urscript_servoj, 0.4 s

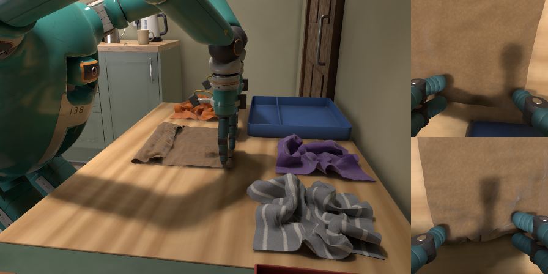R joints 134 50 -118 94 113 -55 -31, 538 -106 28, 1 4 -100, 0 100 4, 64, tips 0 -41 145, 12 40 147, -12 40 147. L joints 134 47 -117 93 113 -56 -28, 536 84 29, 0 -3 -100, 0 100 -3, 64, tips 0 41 145, 12 -40 147, -12 -40 147. Torso joints 369. Base. Camera 614 -861 318, -15 93 -32, 99 16 -1
servoj([2.3382, 0.8739, -2.0662, 1.6486, 1.9670, -0.9596, -0.5342]) # right
rq_move(125) # right
set_thumb([0.000, -0.041, 0.145]) # right
set_index([0.012, 0.040, 0.147]) # right
set_middle([-0.012, 0.040, 0.147]) # right
servoj([2.3411, 0.8127, -2.0475, 1.6201, 1.9759, -0.9800, -0.4929]) # left
rq_move(125) # left
set_thumb([0.000, 0.041, 0.145]) # left
set_index([0.012, -0.040, 0.147]) # left
set_middle([-0.012, -0.040, 0.147]) # left
set_torso([0.369])
set_base([0.000, 0.000, 0.0000])

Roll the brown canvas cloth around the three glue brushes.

servoj([2.3180, 0.8648, -2.0695, 1.6446, 1.9489, -0.9418, -0.5256]) # right
rq_move(123) # right
set_thumb([0.000, -0.042, 0.145]) # right
set_index([0.012, 0.041, 0.147]) # right
servoj([2.3351, 0.7998, -2.0749, 1.6142, 1.9816, -0.9401, -0.5002]) # left
rq_move(123) # left
set_thumb([0.000, 0.042, 0.145]) # left
set_index([0.012, -0.041, 0.147]) # left
set_middle([-0.012, -0.041, 0.147]) # left
